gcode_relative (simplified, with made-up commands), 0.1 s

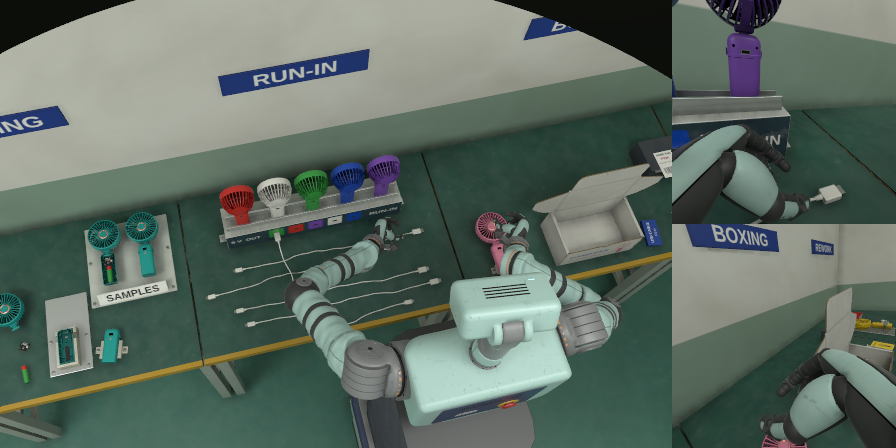R 392 -248 255, 75 25 -62, 31 -95 -1, 14, tips 13 21 105, 13 58 105, 6 37 62. L 500 -8 50, 1 -77 -64, -100 -1 0, 18, tips 13 -18 105, 13 -60 106, 5 -36 62. Base. Camera -228 397 1894, 39 -11 -91, -23 -97 2

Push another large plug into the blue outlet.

T1 G91 G1 X0.0 Y0.0 Z0.0 A0.0 B0.0 C0.0 S14.1
T2 G91 G1 X-0.1 Y-10.4 Z-5.4 A-1.1 B0.3 C0.0 S17.7
